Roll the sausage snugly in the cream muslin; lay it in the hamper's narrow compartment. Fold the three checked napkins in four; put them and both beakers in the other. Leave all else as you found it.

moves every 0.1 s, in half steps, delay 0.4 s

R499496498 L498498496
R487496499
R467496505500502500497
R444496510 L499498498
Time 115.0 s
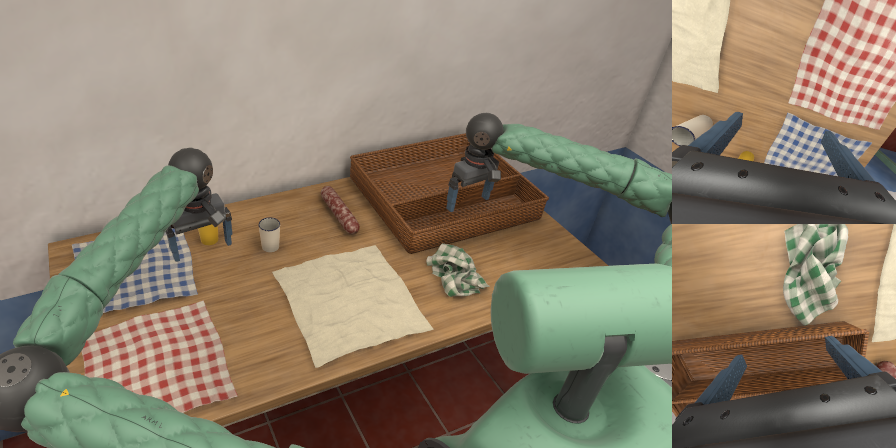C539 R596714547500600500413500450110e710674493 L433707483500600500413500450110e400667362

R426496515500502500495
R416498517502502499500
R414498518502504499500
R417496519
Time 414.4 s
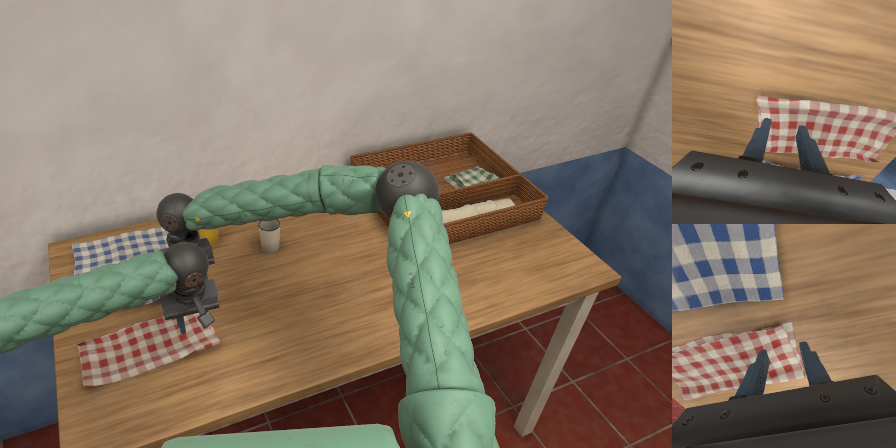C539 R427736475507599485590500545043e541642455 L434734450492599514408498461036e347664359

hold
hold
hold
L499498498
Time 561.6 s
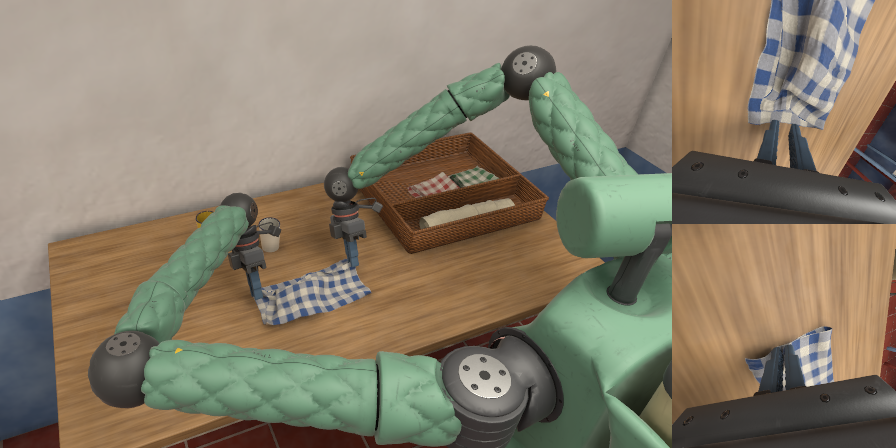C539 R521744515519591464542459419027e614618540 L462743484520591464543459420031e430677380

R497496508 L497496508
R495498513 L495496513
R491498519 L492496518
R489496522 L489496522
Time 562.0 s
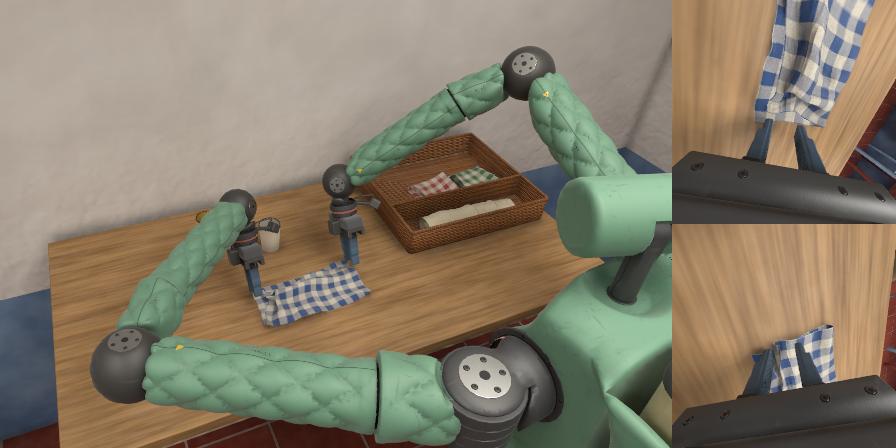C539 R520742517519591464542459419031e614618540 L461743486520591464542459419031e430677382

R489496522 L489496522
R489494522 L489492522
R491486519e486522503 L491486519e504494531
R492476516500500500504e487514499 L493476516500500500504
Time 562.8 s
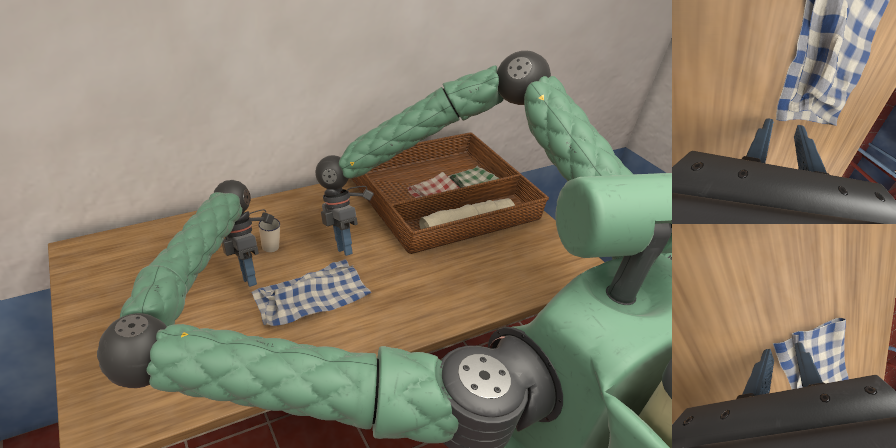C539 R515740526519591464542459419031e612620541 L456740494520591464542459419034e431675389

R507440491e504486494 L507440491
R509458490e500494496 L509458490
R506478493 L507478495
hold
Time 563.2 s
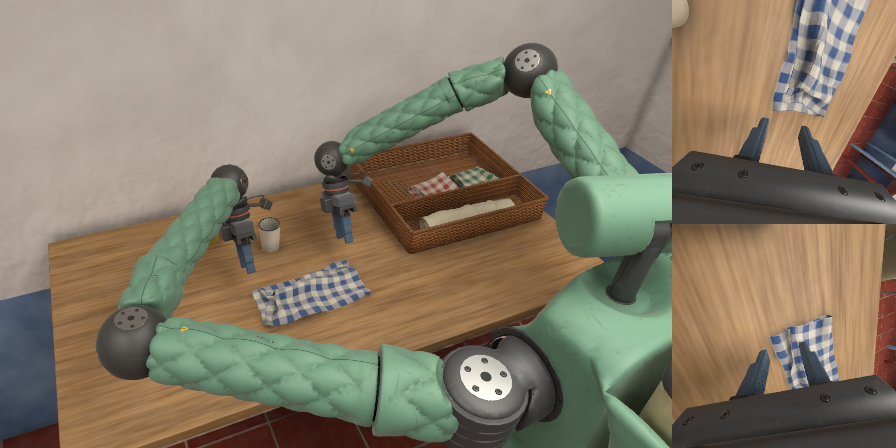C539 R515728526519592464542460419048e616614539 L456728494519591464542459419047e431671388

L502496499
hold
hold
hold
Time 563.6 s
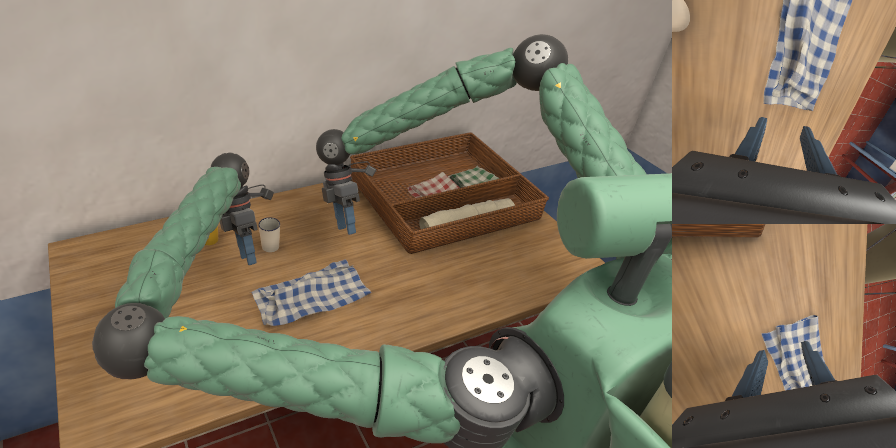C539 R516723524519591464542459419048e617611537 L457723493519591464542459419047e431669387

R504496498
R504496498 L504496498
hold
hold
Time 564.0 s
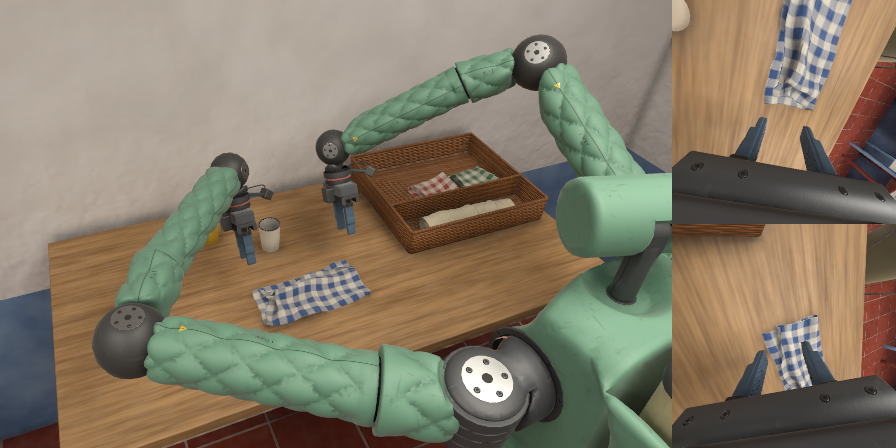C539 R516723524519591464542459419048e617611537 L457723493519591464542459419047e431669387

R505504496506500504497 L509502496505500502500
R505512491511500506495 L516510491510500504496
R505520487515500509500 L522520485515500509500
R507526486517500510497 L524526484517500510492
R507528486520500511500 L528528484520500511500
R505528487522500511497 L528528484522500511500
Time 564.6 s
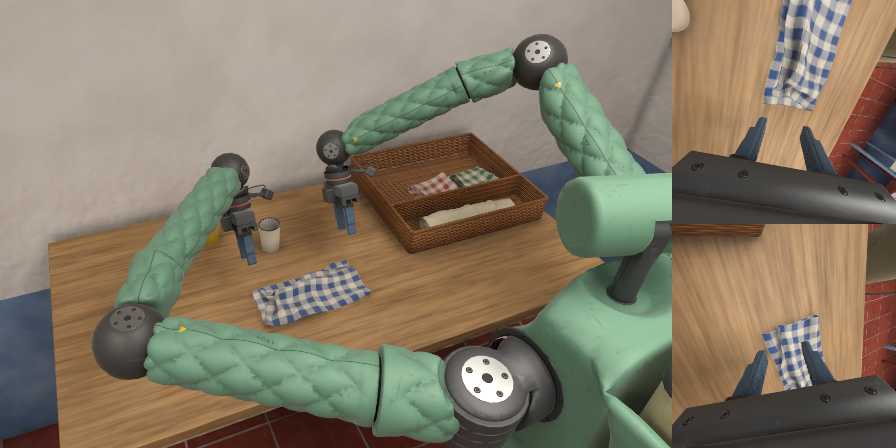C539 R516724524518593467542462418047e618609536 L458724493518592466543461418047e431669385

R507528486522500512500 L528528484522500511500
R507526484521500513500 L526526485522498511495
R507524486520500511500 L526524485519500509500
R506520489516500508496 L523520486516500508500
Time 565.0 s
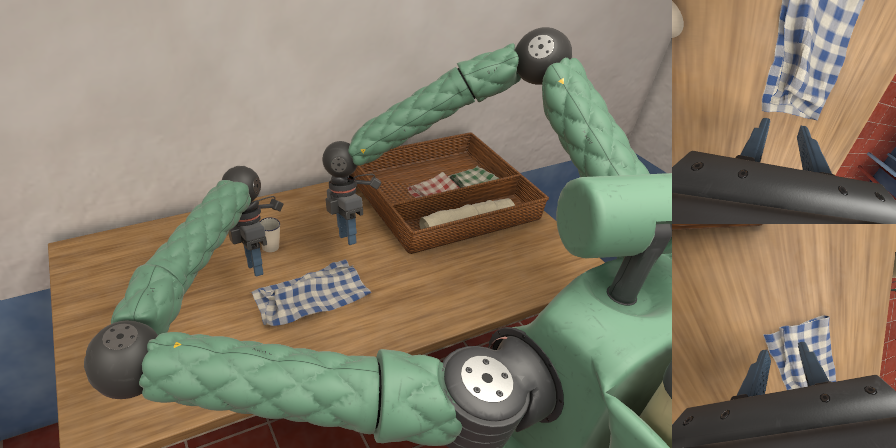C539 R517730521511597479545477414037e616603531 L463730489511597479545476414039e430672376

R505516491514500507500 L518516491514500507500
R504512494509500505500 L513510495509500507500
R503504497505500502500 L507502497
hold
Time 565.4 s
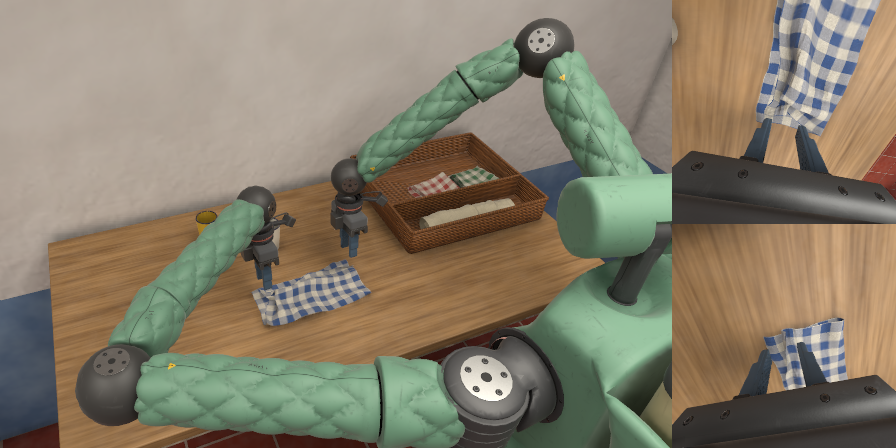C539 R518736518503600494546494411033e612596523 L468736486504600494546493412034e430675368

L504496498502500499500
hold
L502498499500500500500
hold
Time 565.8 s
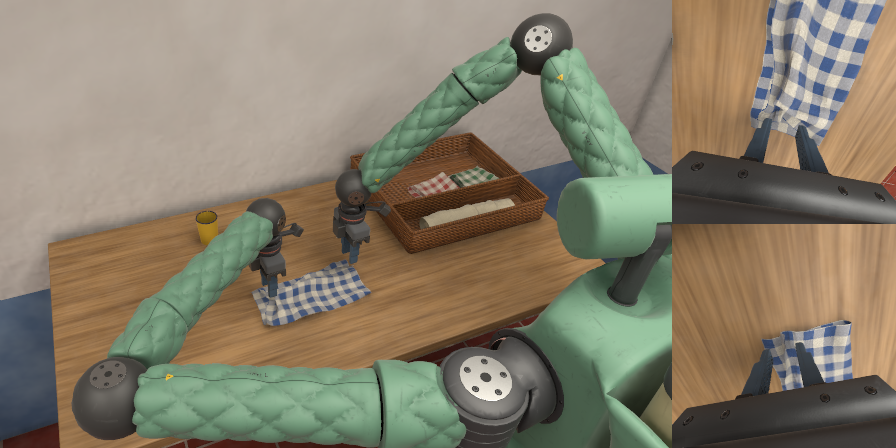C539 R518738517500600500546500411033e609594519 L470738485500600499546499411034e430675366

hold
R503498501
L502498499
R502498499
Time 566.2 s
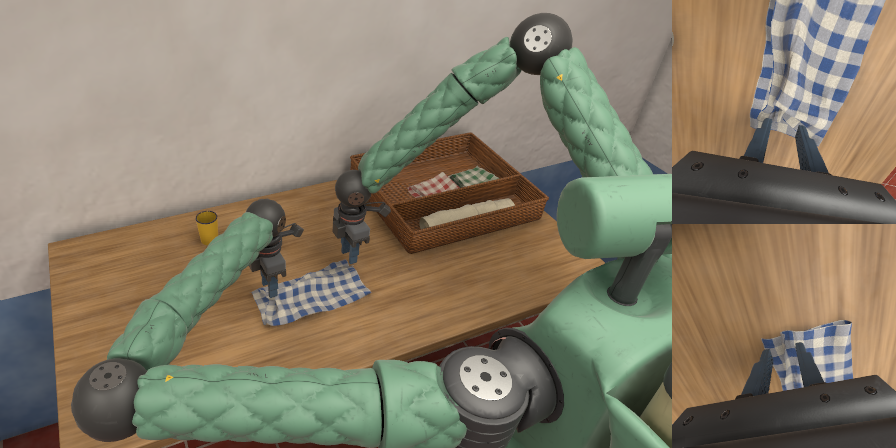C539 R518738517500600500546500411033e609594519 L470738485500600500546500411034e430676366

hold
hold
hold
R504508500500500500497 L501508502500500500496
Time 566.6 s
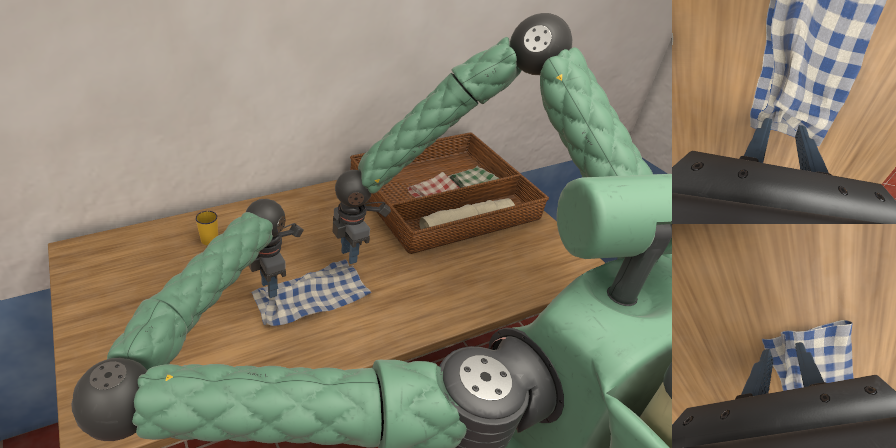C539 R518739517500600500546500411033e609594520 L469739485500600500546499411034e430676366

R504522500500500500494 L499522503500500500492
R504530500 L499532503e500508511
R505530502 L499530503
R506524500 L501524502
R506518498 L503518501
R504510498 L502510499
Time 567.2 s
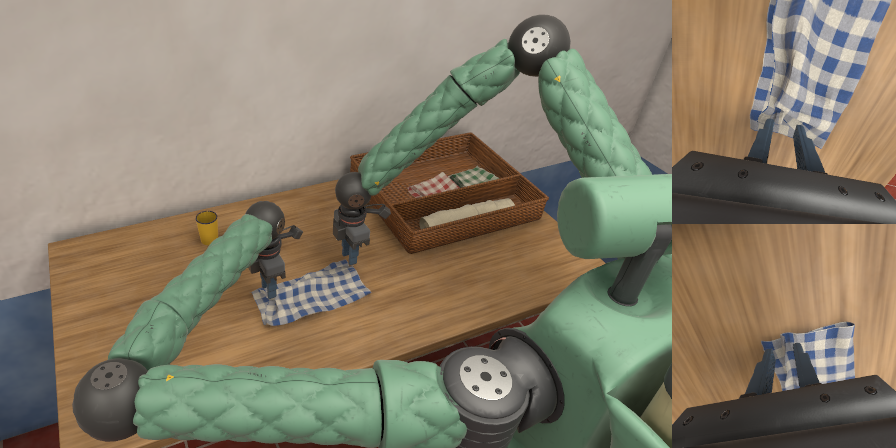C539 R518742517500600500546500411027e607596520 L469742485501600499547499411026e430677366

R502506499 L502504499
hold
hold
R503496501501500502491 L504498498500500500490
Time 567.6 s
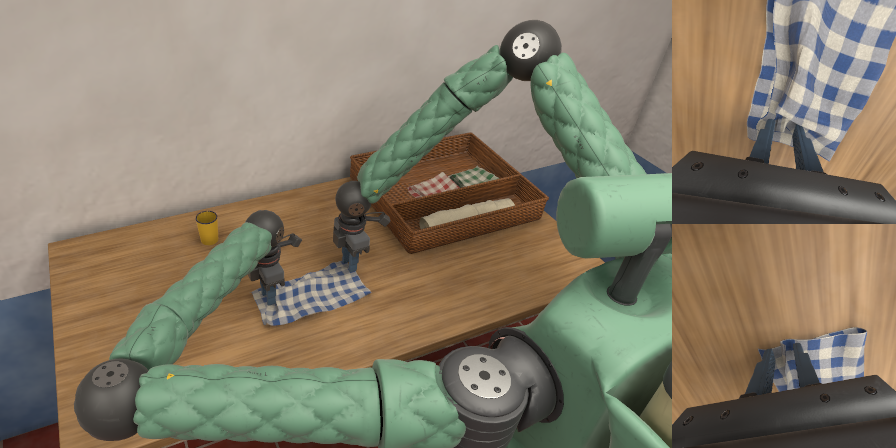C539 R519748517500600500546500411027e604598520 L469748486501600500546499411026e430678367

hold
hold
L502496499
R502498499500500500492 L502496499500500500493
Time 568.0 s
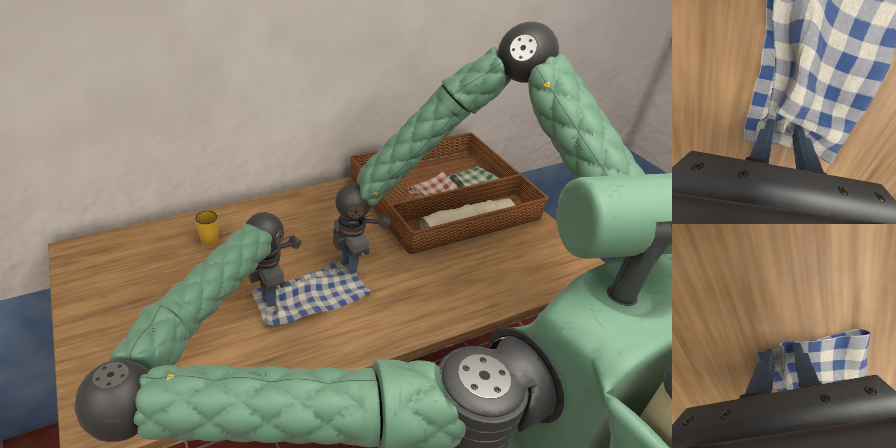C539 R519748517500600500546500411027e604598520 L468748486501600500546499411026e430678367

hold
hold
R504496498
R504496498500500500491 L502496499501500502495
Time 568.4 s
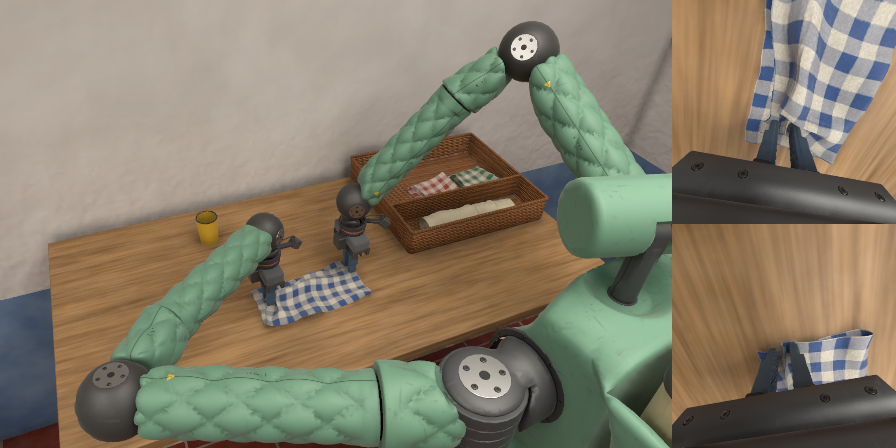C539 R519748517500600501546501411010e604598520 L469748486501600500546499411008e430678367

hold
hold
hold
hold
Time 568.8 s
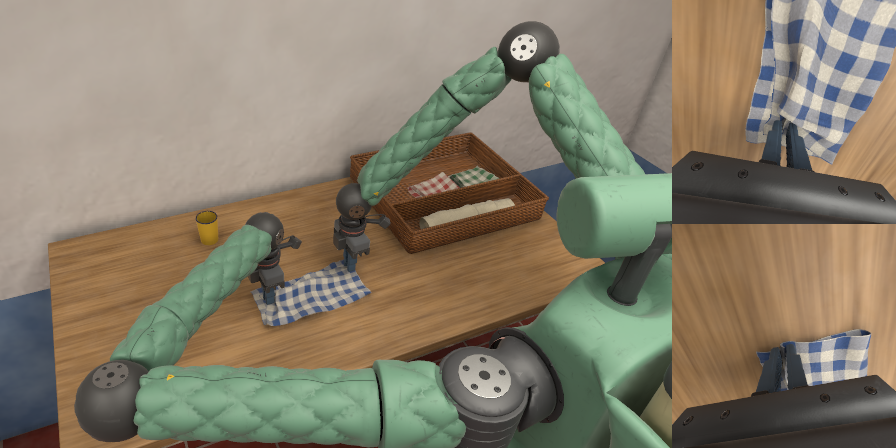C539 R519748517500600500546500411002e604598520 L468748486500600500546500411002e430678367

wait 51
R501494502 L499494498
R498492505 L495490498
R496490510 L488488496
R493490516 L483490496
R492494516 L481494497
R493498516 L481496497
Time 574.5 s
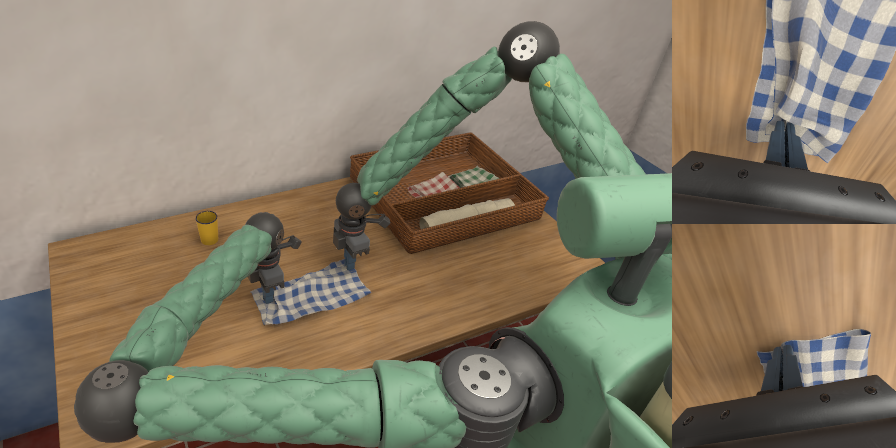C539 R518748518500600500546500411002e605598521 L468748485500600500546500411002e430678366

R495500513 L486498497
R497500508 L491500499
R499500503 L496500500
hold
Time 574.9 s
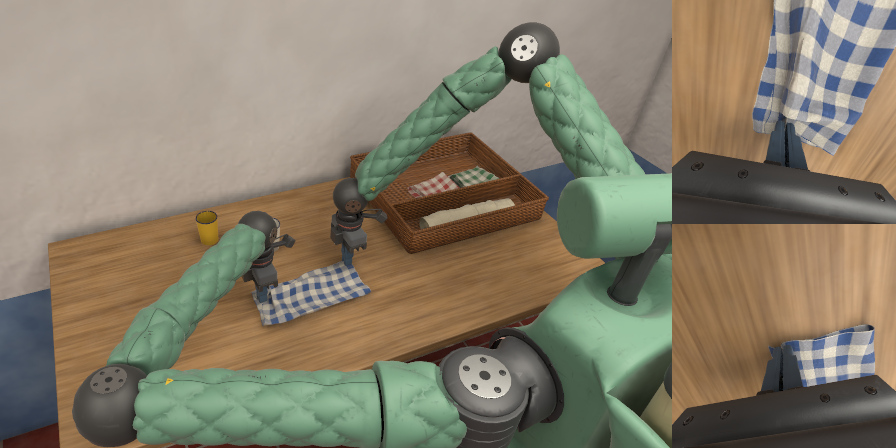C539 R516747522500600500546500411002e605600522 L463747485500600500546500411002e430678364

hold
hold
hold
R503498501 L500498504
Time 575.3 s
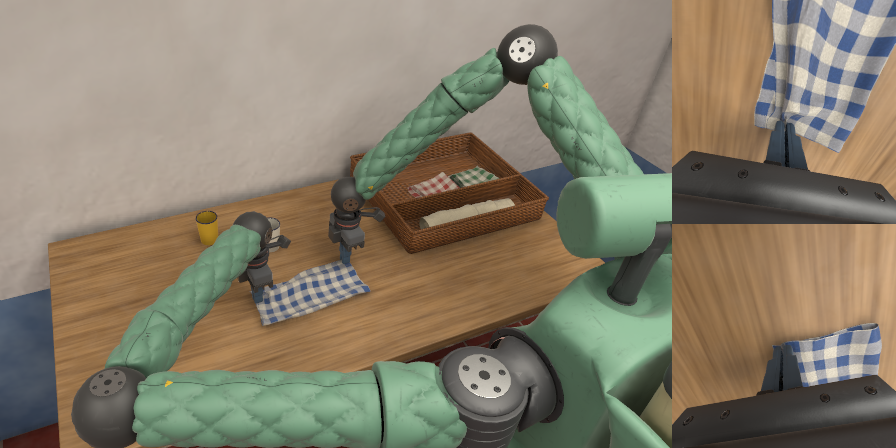C539 R515747523500600500546500411002e605601523 L462748485500600500546500411002e430678364

R501500502500500500512 L497498510500500500511
R500500504 L496498510
R499498507500500500523 L496498510500500500522
R497496510 L496498510
R495496509 L496498510
R498496505 L497498508
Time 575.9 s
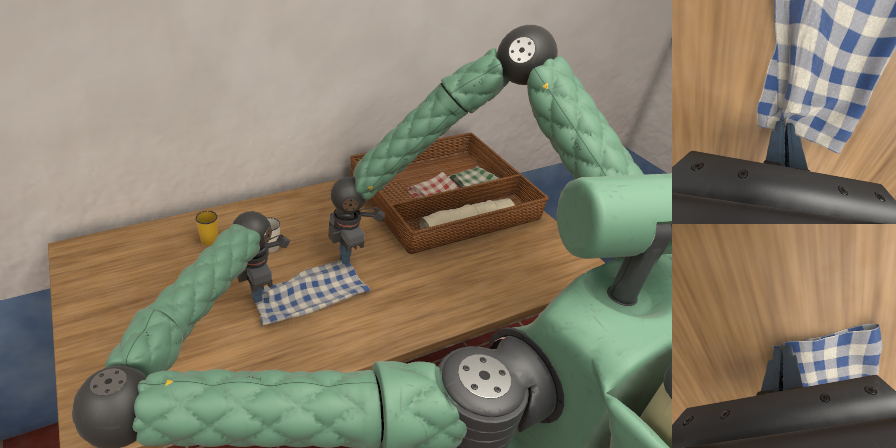C539 R515748523500600500546500411004e604601523 L461748486500600500546500411004e430678365

R500496504 L499496507
R499496507 L497496510
R497496508 L495496515
R496498510 L491496519e500498530
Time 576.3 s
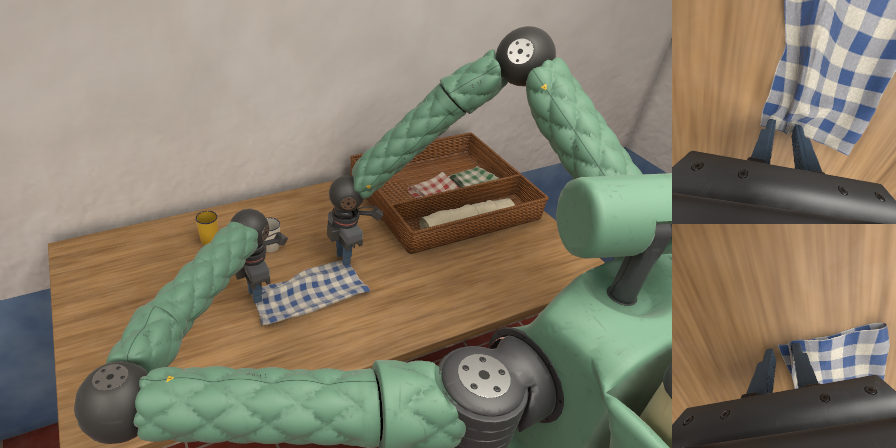C539 R514748525500600500546500411025e604602524 L460748489501600500546500411024e430679367

R493496514 L488496522
R493494516 L489492522
R496488512500500500503 L492488518500500500503
R499478507 L493478514
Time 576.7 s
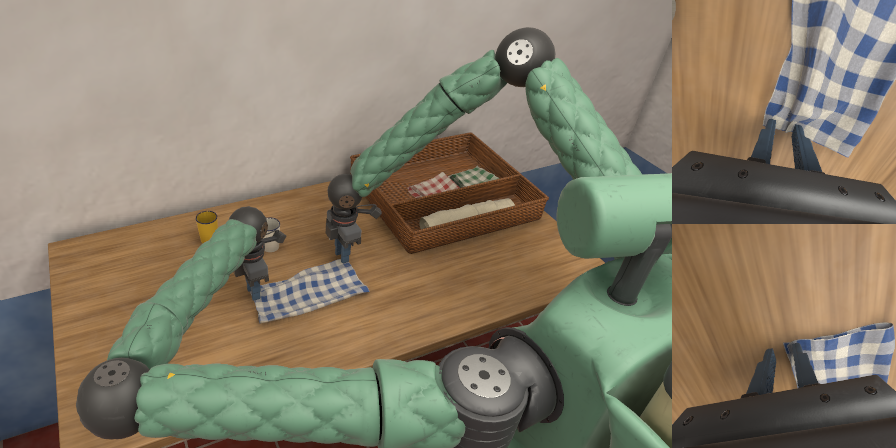C539 R513748527500600500546500411025e605603525 L458748491501600500546500411024e430678370

R499464503501500502506 L497464510500500500504
R504450498 L505446502
R507438495500500500505 L514434497501500502504
R509438490e503500503 L521436489e500480504
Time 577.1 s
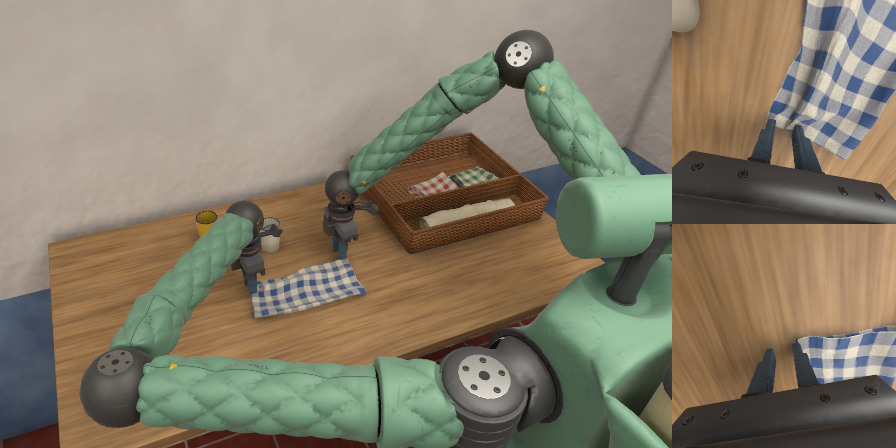C539 R512746530501600500546500411025e605604525 L456747496501600500547499411027e430677373

R508450488e512494502 L525448488
R508470493 L516470491
L507490497
hold
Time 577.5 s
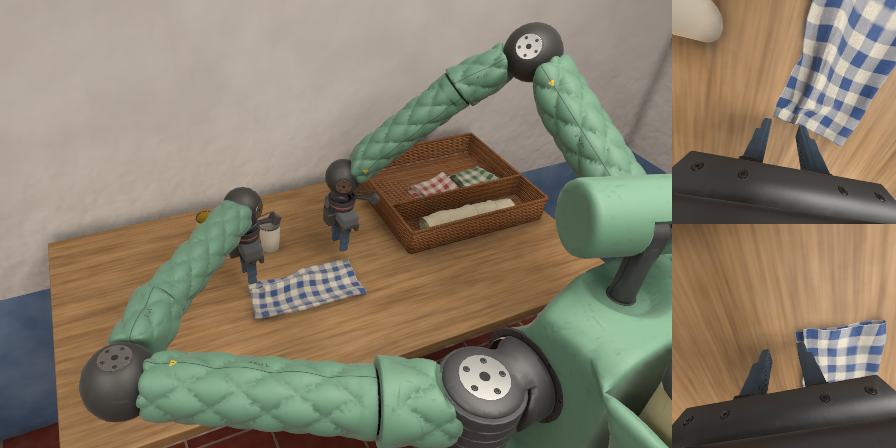C539 R512736529500600500546500411036e611598524 L457736496500600500547500411035e430674372

hold
R502494499500492500500 L511492495500508500500
R501492497500482500500 L519488492500516500500
R503490497500474500500 L526486489500524500500
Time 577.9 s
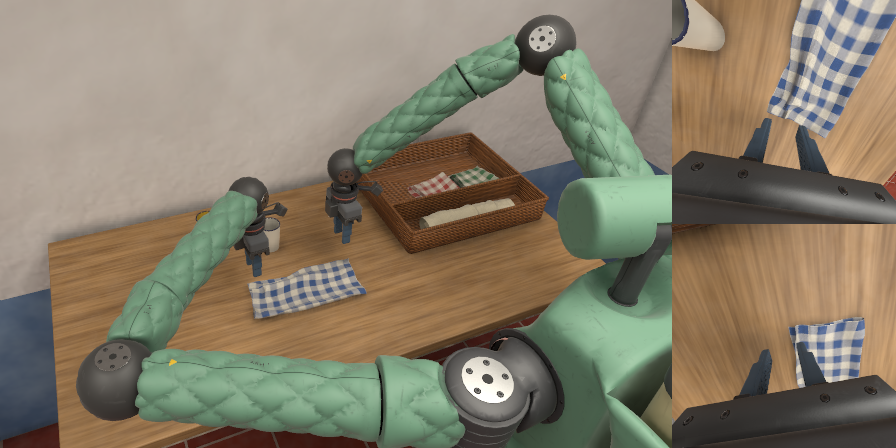C539 R513731528500600500546500411036e612596523 L459731495500600500546500411035e430672372

R503490497498468501503 L532488489500530500503
R501490497498466501500 L537488489500534500500
R501492497500466500500 L537490491501534502500
R500492496500466500500 L539490490501534502500
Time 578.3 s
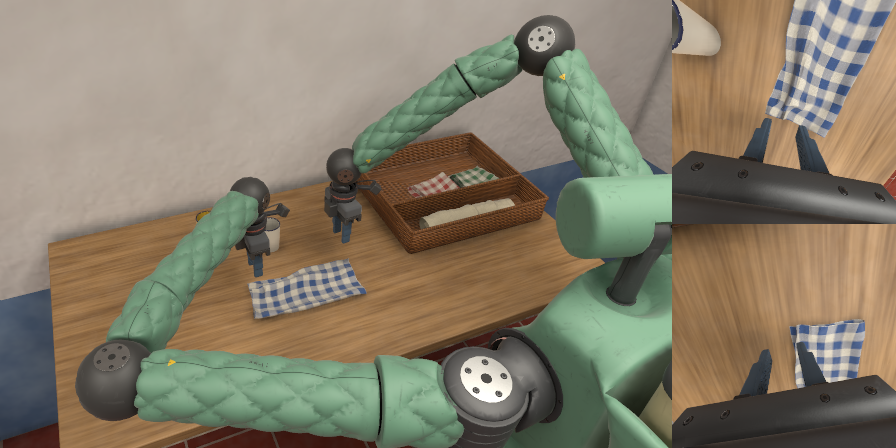C539 R512730528500600500553500415036e614597525 L461730494500600500539500408035e430672371

R502492495498466501500e507542538 L542490491500534500500e501496513
R502492495498464501500e508544540 L543492493500534500500
R504496498501466502503e501538530 L543494495500534500503
R503498497500466500500 L545496493500534500500
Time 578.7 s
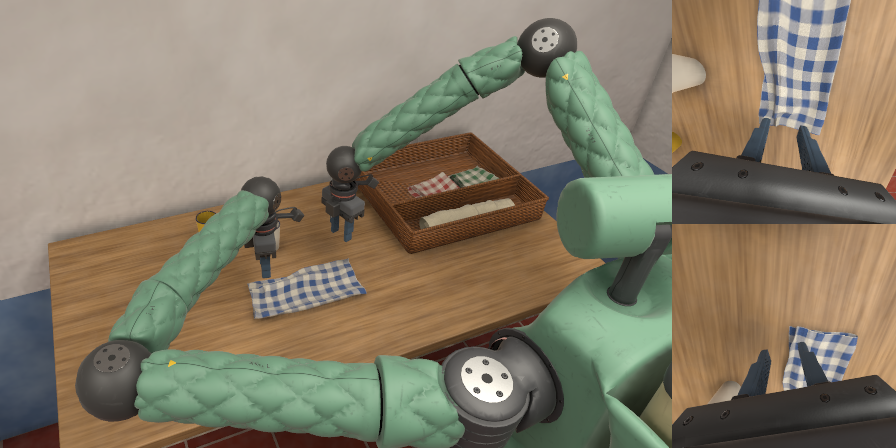C539 R512729527501600500573499432039e616600529 L469728491499600500516500401038e430672371

R500496496498466501500 L546496492500534500500
R500494496498466501500 L547496494501534502500
R505498496500468500500 L550496495501534502500
R504500494500470500500 L555498497501536502500
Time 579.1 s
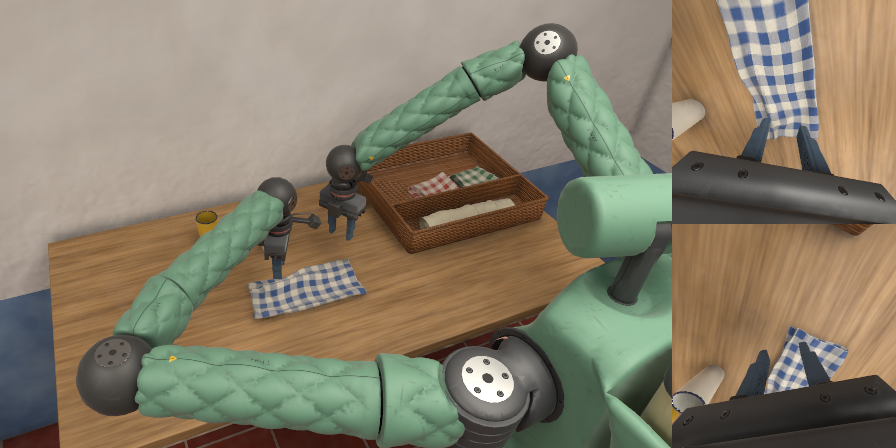C539 R512728527500600499588499453042e620605535 L477727490500600501490501401038e430671373

R502500495499472503504 L560500499500534500500
R503502497499472503500 L563502500500534500503e503496540
R505504496498472501504 L564504502499536503500e503496544
R503506492498472501500 L563504500499534503500
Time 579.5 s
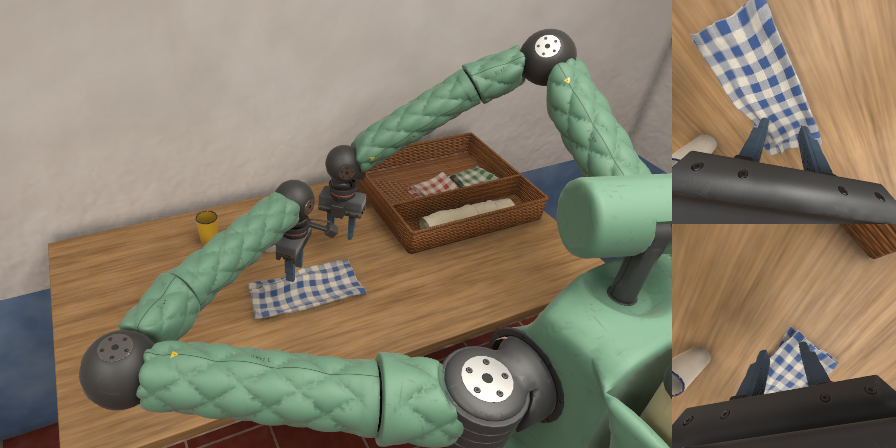C539 R512728526501600498597499476042e621608538 L487727489499600501465501406041e430671377

R503506492498472501500 L561506501501534502500
R504506494498472501500e490524513 L560506504501534502500
R504508494499474503500 L556508505500534500500
R504510494499476503500 L552510507500532500500
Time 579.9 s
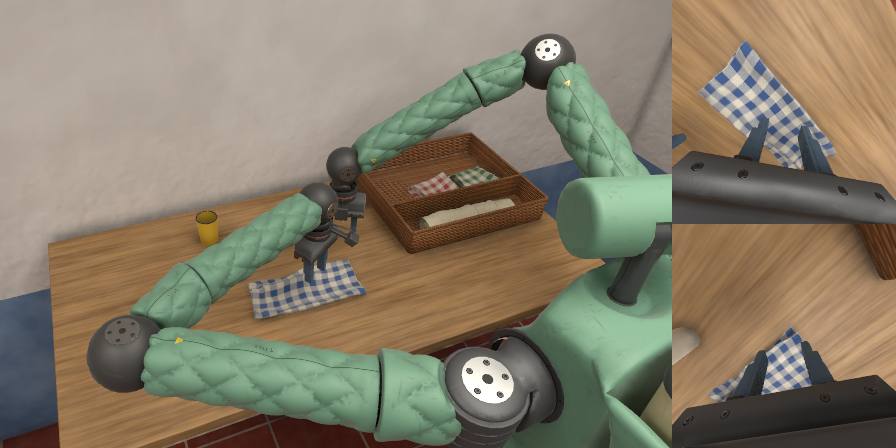C539 R512729525500600497600500497047e623613541 L500729489498600501442500419044e431670385

R506512493498480501503 L546514507501530502503
R504514494500482500500 L542516509501528502500
R504516494500484500500 L540520507499524503500
R505518491498486501500 L535522507499522503500
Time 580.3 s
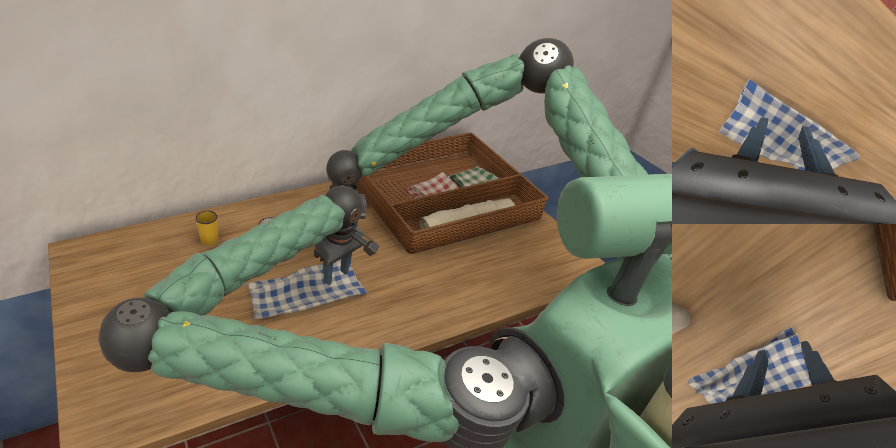C539 R513732524500600496599501517047e623615543 L512731490498600502423500436044e432671395

R506518493498488501500 L531522507501520502500
R505514496498490501500 L525516507501516502500
R503508497498492501500 L517510504501512502500
L509504501
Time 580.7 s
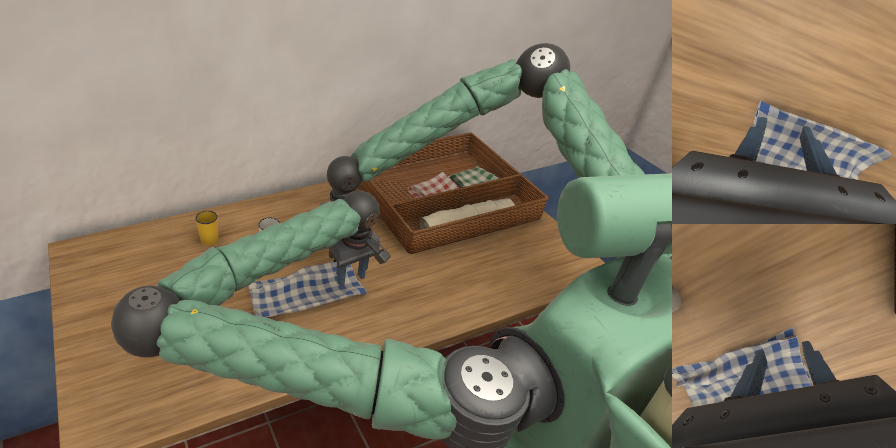C539 R513735523501600496595501530050e622619544 L521735491496600503412498453047e434673403

hold
hold
R502498499
R502500499 L503500501
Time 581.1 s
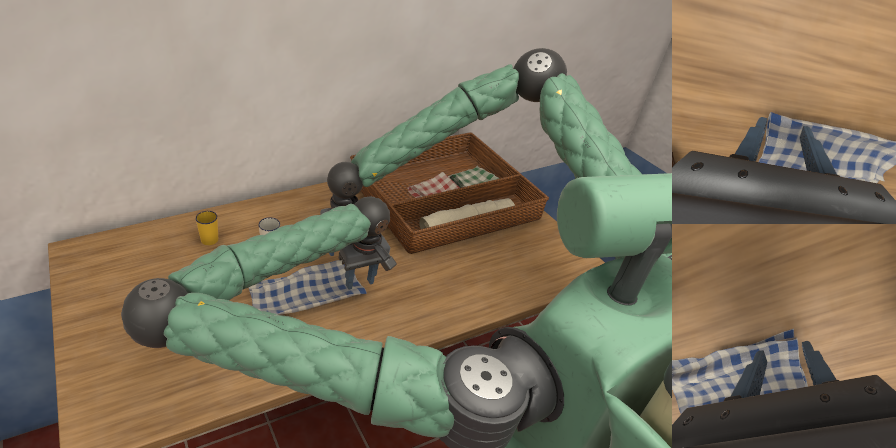C539 R513739522501600494593502536050e622621546 L525739493496600504407497463047e435675407

R504510498 L506510508
R505520496 L508520514500500500503e506512519
R503530497 L506530510e504516516
R504534498 L503534503e499518509
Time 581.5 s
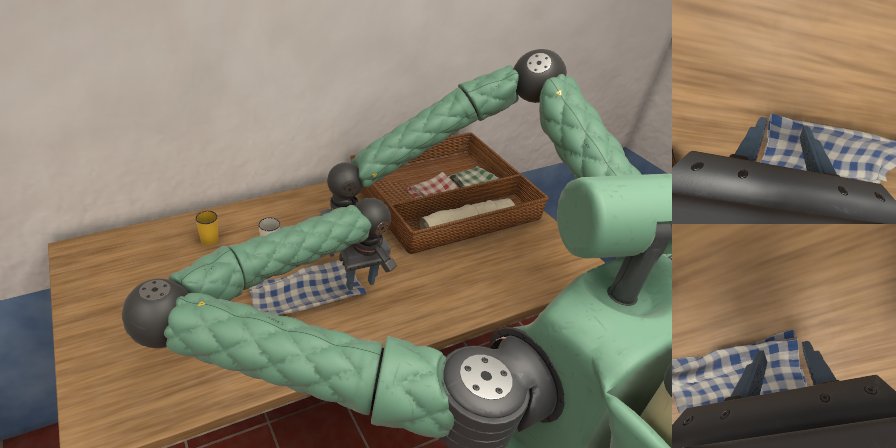C539 R513739522501600494593502536050e622622546 L525739493496600504407497463047e435675407

R504530498 L502530499
R504524498 L504522498
R502514499 L504512498
R502510499 L504508498
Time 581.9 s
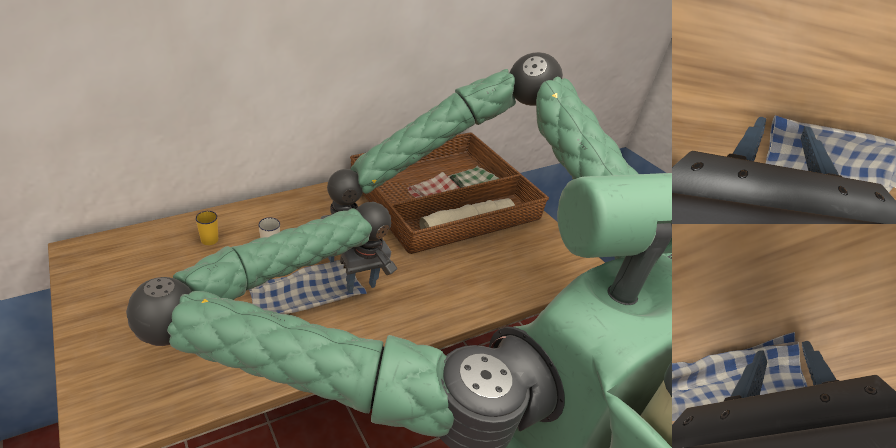C539 R513745521501600494593502536050e620624546 L525746495496600503407497463050e435677409

hold
hold
hold
R499502498502500499495 L499502498500500500493
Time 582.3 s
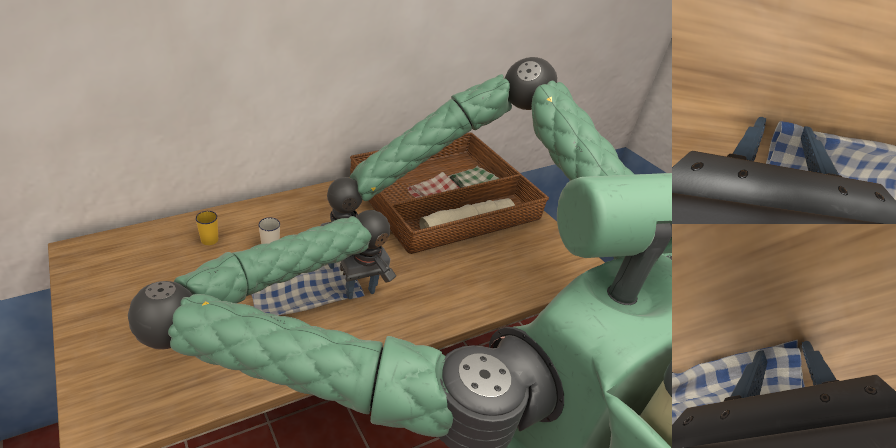C539 R513749521500600494593502536050e619627547 L526749495496600504407497463050e435679410

R497502497502500499488 L497502497500500500487
R496502495 L494502496
R497502497500500500494 L494502496499500503482
R496502495 L497502497
R497502497500500500494 L495502498499500503493
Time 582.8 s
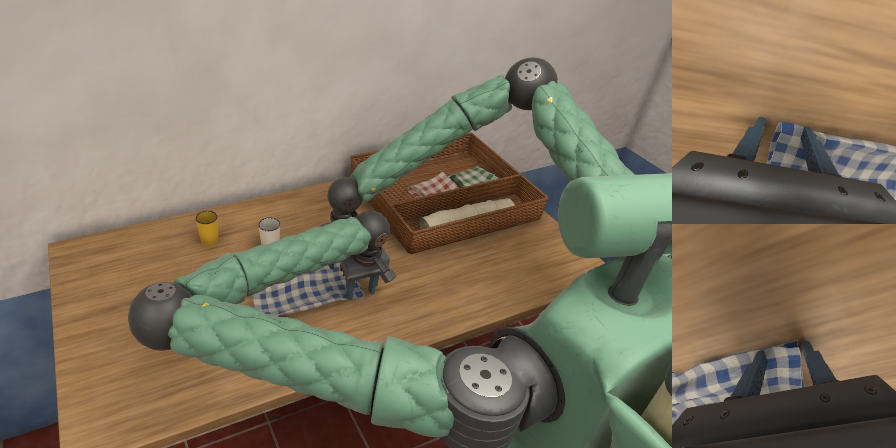C539 R513749521500600495593502536038e618627546 L525749495496600504407498463051e435679409

R494502496 L492502497
R494502496500500500493 L494502496501500502493
R496502495 L491502495499500503500
R497502497498500501494 L493502494499500503495
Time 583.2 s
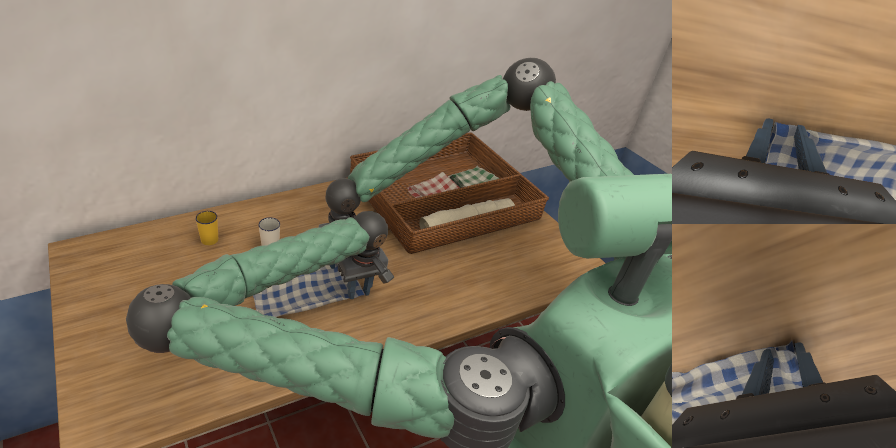C539 R512749521500600495593502536025e617627546 L524749494496600504407497463025e435679408

R497502497 L494502496
R497502497498500501495 L494502496499500503495
R494502496499500503500 L494502496
R494502496499500503494 L494502496500500500495
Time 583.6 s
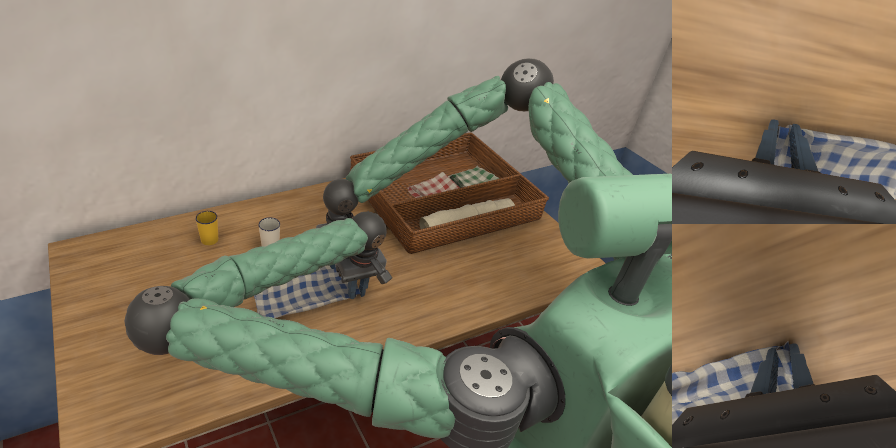C539 R510749520499600495593503536013e616627546 L522749493494600503407496463013e435679407

R496502495499500503494 L494502496500500500495
R498504496498500501495 L497502497
R501504497500500500495
R501502497500500500495
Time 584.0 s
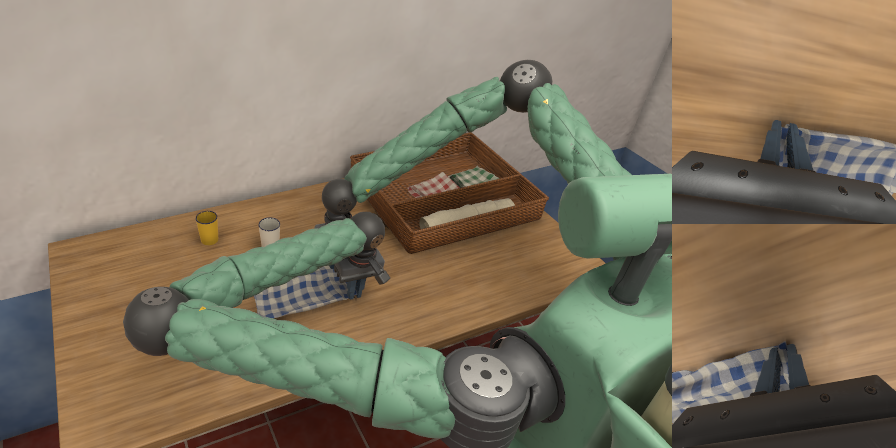C539 R509749520498600494593504536010e616628546 L521749493494600503407495463008e434679405

hold
hold
hold
R502498499 L501498497
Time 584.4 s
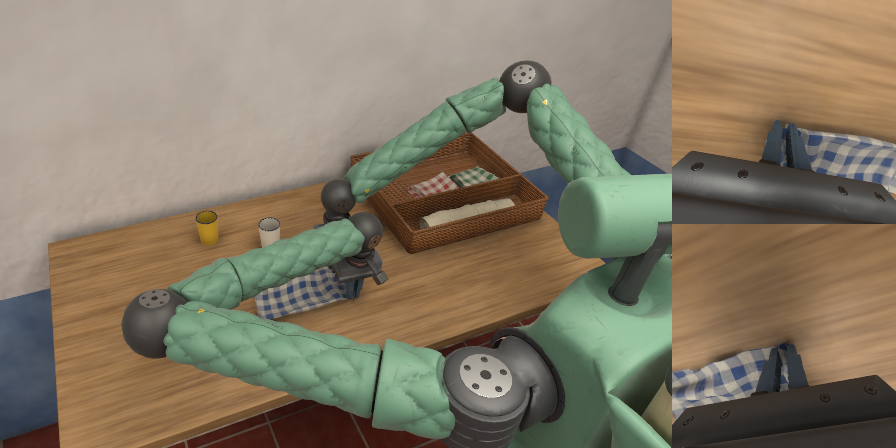C539 R508749519498600494593504536010e615628546 L520749493494600503407495463008e434679405

R502492499 L499492498
R499484498499500498500 L497484497501500497500
R498474494501500497500 L496474495
R495470493 L495472493501500497500
R491470495502500499500 L491472493501500497500
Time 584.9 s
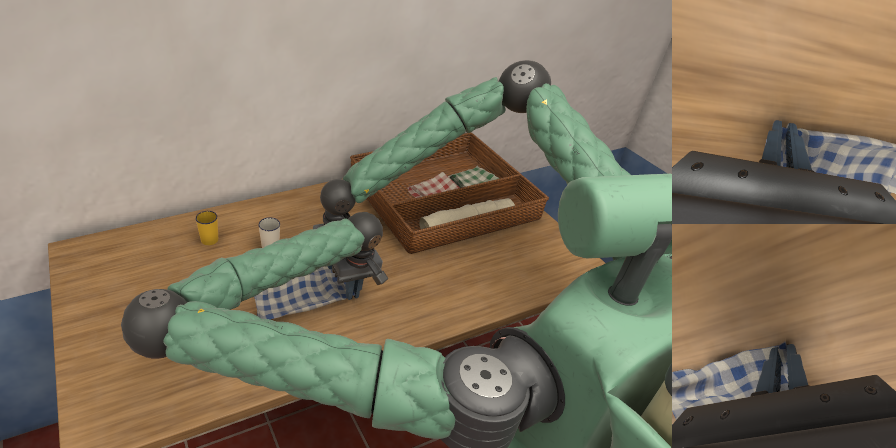C539 R508749519498600494593504536010e615628546 L520749492494600503407495463008e434679404

R490470496503500497500 L489472494501500497500
R486468493502500495500 L486470493502500495500
R481468491501500493500e481512495 L481466491503502492500e492490460
R478466489503500492500e460500477 L473464487503502492500
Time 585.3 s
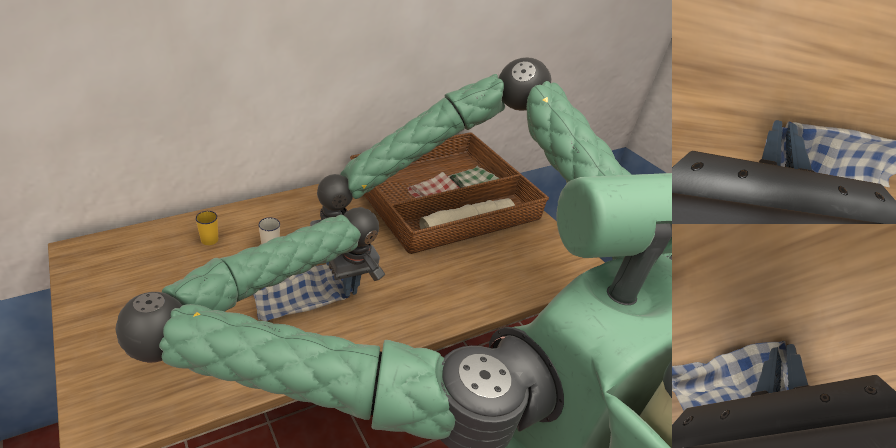C539 R506744518499600494593503536010e615626544 L518744491496600504407498463008e433677400

R476466488505500491500 L471466486503500492500
R474468485503500492500 L472470485503500492500
R484480492 L483480490
L497492497
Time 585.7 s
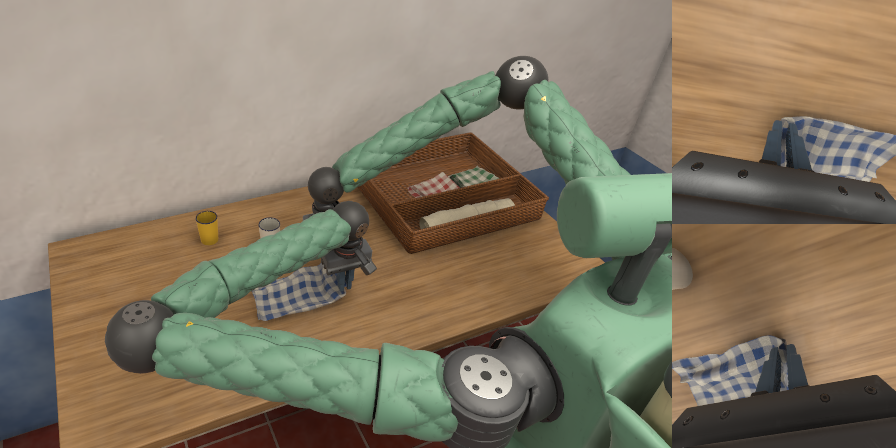C539 R502738517505600496593497536010e610623541 L513738490501600506407503464008e431674391

hold
hold
hold
hold
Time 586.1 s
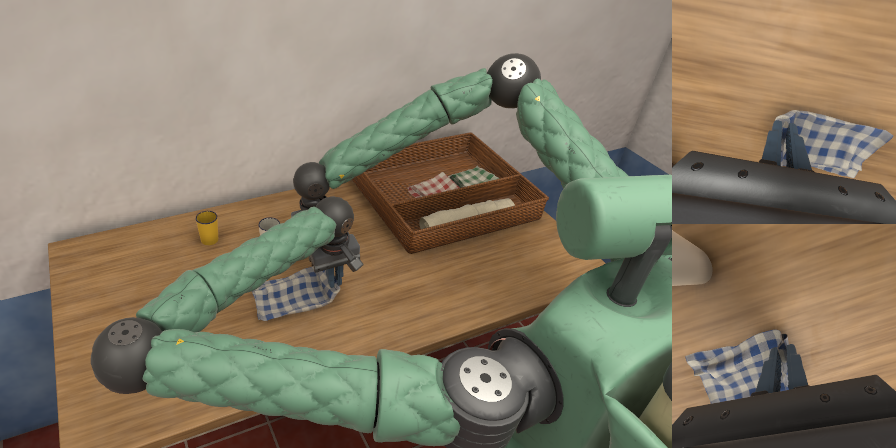C539 R498733515508600497593493536010e606621537 L509734488505600507407507464008e430674385

R501496497
L503498497
hold
hold
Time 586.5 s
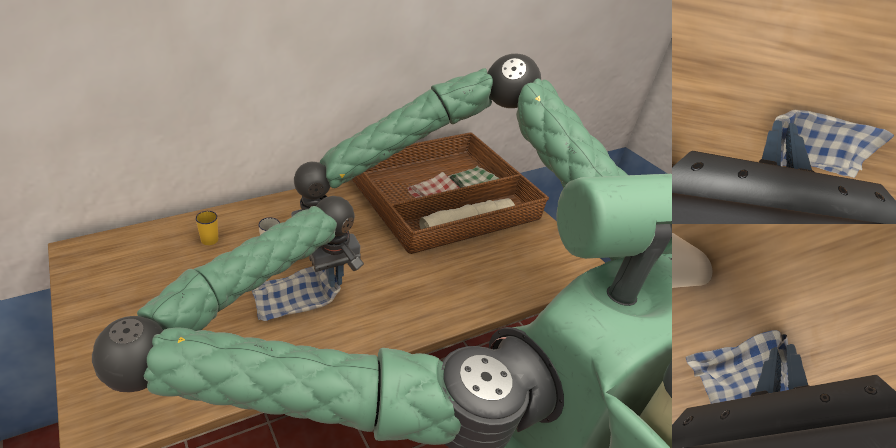C539 R498734515508600497593493536010e606621537 L509734488505600507407507464008e430674384

L502496499
hold
R494492496504500498500 L496492495501500497500
R483486490504502494500 L483486490502500495500
R474482485505502491500 L470482484505500491500
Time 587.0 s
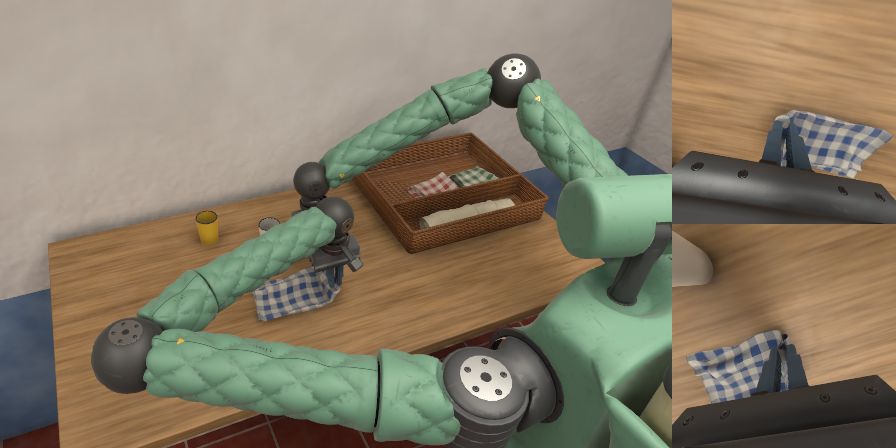C539 R498733515508600497593493536010e606621537 L509734487504600507407507464008e430674384

R469482482504500490500 L465482482504502490500
R467482483504500490500 L465484482504502490500
R468486485504500490500 L465486482504500490500
R470492484504500490500 L465490482504500490500
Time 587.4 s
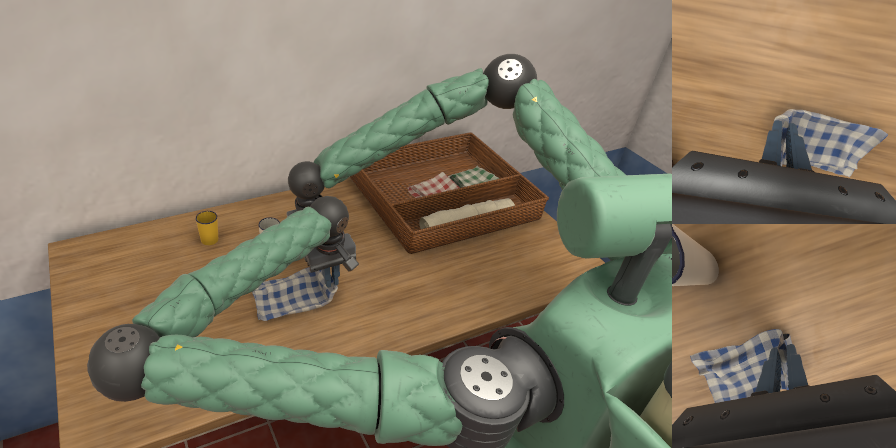C539 R494732513512599500593489535010e600621533 L505732486508599509407511464008e430674377

R470494484504502490500 L465494482504502490500e503502445
R468498485507502491500 L464498480504502490500e505504448
R467502483507500491500 L465502482504500490500
R467504483504500490500 L465506482504500490500
